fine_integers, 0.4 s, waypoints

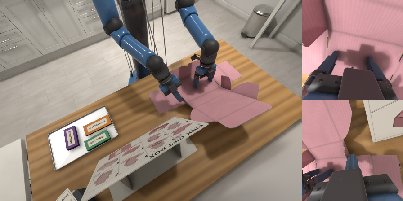R 556 -81 65, 57 28 -77, 2 -94 -33, 0. L 516 117 17, 18 -1 -98, -5 -100 0, 89. Base. Camera 811 -345 692, -45 19 -87, 49 87 -6
55568,-8089,6520,-26826,1152,-8406,0,51601,11678,1702,31233,-752,2829,8861,0,0,0

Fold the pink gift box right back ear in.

56006,-1972,5320,-26156,1137,-4285,0,51495,11726,778,31216,-790,2739,8947,5,18,0
